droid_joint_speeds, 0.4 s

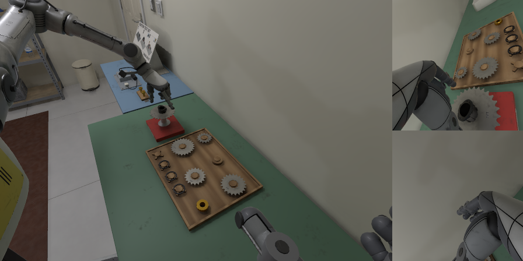R joints 18 99 -18 123 -25 13 -136, 535 -232 508, 14 99 -3, 94 -14 -31, 104, tips 9 -10 133, 25 112 135, 7 113 135, -11 113 131. L joints -13 104 -11 110 127 -30 -51, 463 541 142, 5 0 -100, -74 67 -4, 73, tips 9 10 133, 17 -110 135, 6 -48 83, -11 -44 71. Torso joints 756. Base. Camera 428 -276 654, 17 75 -64, 97 -25 -3

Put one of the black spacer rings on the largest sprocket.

[0.01, 0.00, -0.01, 0.00, 0.00, 0.00, 0.00, 0.00, 0.000, 0.000, 0.000, 0.000, 0.000, 0.000, 0.000, 0.000, 0.000, 0.000, 0.000, 0.000, 0.07, -0.09, 0.03, -0.08, 0.02, -0.21, -0.09, 0.39, 0.003, -0.020, 0.002, -0.001, 0.021, 0.002, 0.001, 0.003, -0.003, 0.000, 0.000, 0.000, 0.000, 0.000, 0.000, 0.000]
